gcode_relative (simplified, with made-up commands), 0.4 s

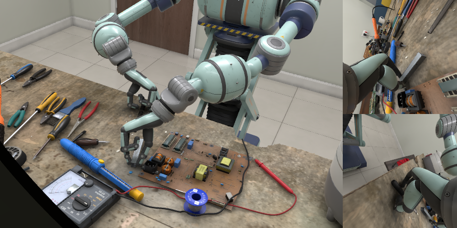R 552 -120 758, 40 14 -91, -33 95 0, 14, tips 17 26 106, 17 68 106, 6 43 74, -10 40 66. L 787 -7 779, 47 17 -87, -33 94 0, 3, tips 16 -32 124, 16 -57 125, 6 -44 66, -10 -41 58. Camera 1389 364 1403, -76 -34 -56, -45 89 7

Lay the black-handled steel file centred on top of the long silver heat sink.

T1 G91 G1 X-0.6 Y0.2 Z3.1 A0.0 B0.0 C0.0 S14.8
T1 M100 (thumb) 0.3 1.1 -0.4
T1 M100 (index) -0.4 1.0 0.7
T2 G91 G1 X0.0 Y0.0 Z0.0 A0.0 B0.0 C0.0 S0.0
T2 M100 (thumb) -0.8 2.8 0.5
T2 M100 (index) -1.0 -3.3 1.0
T2 M100 (middle) 0.1 -0.1 3.7
T2 M100 (ring) 0.0 -0.1 2.3
